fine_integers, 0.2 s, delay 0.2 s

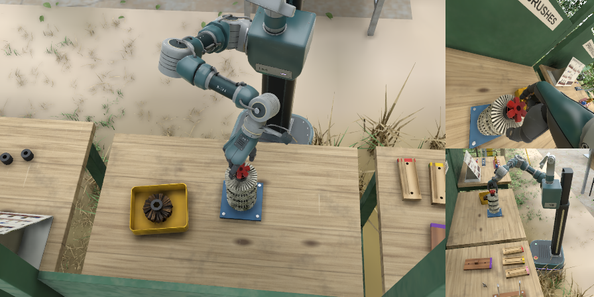R 553 44 1025, 0 -1 -100, 90 -44 0, 46, tips 15 5 124, 15 89 125, 7 43 69, -10 40 60, -22 40 54. Base. Camera 1176 263 2329, -45 -20 -87, -33 94 -5
55282,4415,102538,26570,16638,-106,4568,1523,533,12448,1550,8905,12509,670,4298,6917,-1002,4025,6045,-2183,4039,5443,0,0,0

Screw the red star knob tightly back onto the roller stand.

51414,3529,102544,25974,17595,-77,4439,1524,614,12443,1548,8630,12499,570,4398,7417,-1002,4032,6384,-2183,4039,5743,1,-9,-10
